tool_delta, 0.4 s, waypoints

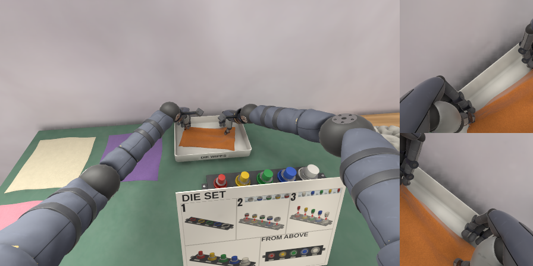R 116 625 592, -14 99 2, -26 -6 96, 38, tips 15 21 124, 22 73 125, 4 73 125, -13 74 121, -28 76 109. L -57 605 589, 13 99 5, -8 6 -100, 0, tips 15 -42 125, 21 -53 126, 2 -48 126, -13 -47 122, -28 -49 109. Base. Head 0 48. Camera 661, 0 74 67, 100 0 0

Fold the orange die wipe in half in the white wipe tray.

R500500500500500500505t500497500i500503500m500503500r500503500l500503500 L501500492t506459477i497525488m503511493r500499500l500500500 B500500500
